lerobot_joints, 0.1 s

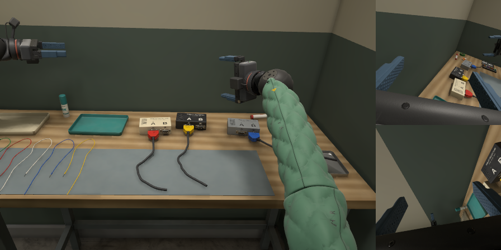R joints 64 41 -54 83 -57 43 34, 980 -155 1097, 38 90 -20, -6 -19 -98, 110. L joints 46 82 -47 124 36 -10 -131, 757 376 1142, 85 -53 -9, -53 -85 1, 110. Torso joints 654. Camera 218 -527 1399, 72 48 -50, 57 -82 3
{"right_j1.pos": 64.1, "right_j2.pos": 41.4, "right_j3.pos": -54.3, "right_j4.pos": 82.6, "right_j5.pos": -56.6, "right_j6.pos": 42.9, "right_j7.pos": 34.1, "right_grip.pos": 100, "left_j1.pos": 45.7, "left_j2.pos": 81.6, "left_j3.pos": -47.1, "left_j4.pos": 123.8, "left_j5.pos": 35.7, "left_j6.pos": -10.5, "left_j7.pos": -130.5, "left_grip.pos": 100, "t1.pos": 654.5}

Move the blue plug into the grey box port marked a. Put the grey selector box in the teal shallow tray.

{"right_j1.pos": 68.7, "right_j2.pos": 40.4, "right_j3.pos": -59.7, "right_j4.pos": 79.7, "right_j5.pos": -64.5, "right_j6.pos": 48.4, "right_j7.pos": 29.0, "right_grip.pos": 100, "left_j1.pos": 45.7, "left_j2.pos": 81.7, "left_j3.pos": -47.1, "left_j4.pos": 123.8, "left_j5.pos": 35.7, "left_j6.pos": -10.5, "left_j7.pos": -130.5, "left_grip.pos": 100, "t1.pos": 654.4}
